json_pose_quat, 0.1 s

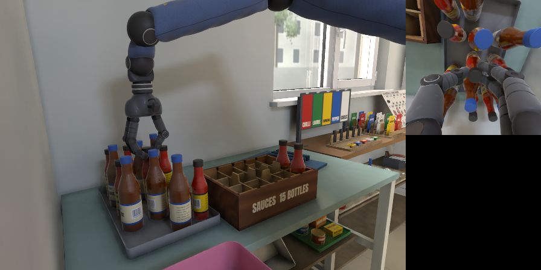R 833 163 190, 0 0 -100, 18 98 0, 13, tips 0 -18 174, 15 17 177, -15 18 177. Base. Camera 206 560 387, 68 -70 -21, -72 -69 -4
{"arm": {"position": [0.833, 0.163, 0.190], "rotation": [0.002, 0.089, 0.996, 0.002], "gripper": 0.013, "thumb": [0.000, -0.018, 0.174], "index": [0.015, 0.017, 0.177], "middle": [-0.015, 0.018, 0.177]}, "base": [0.000, 0.000, 0.000]}

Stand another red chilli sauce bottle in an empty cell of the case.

{"arm": {"position": [0.826, 0.153, 0.239], "rotation": [0.002, 0.089, 0.996, 0.001], "gripper": 0.000, "thumb": [0.000, 0.003, 0.164], "index": [0.015, -0.001, 0.170], "middle": [-0.015, -0.001, 0.169]}}
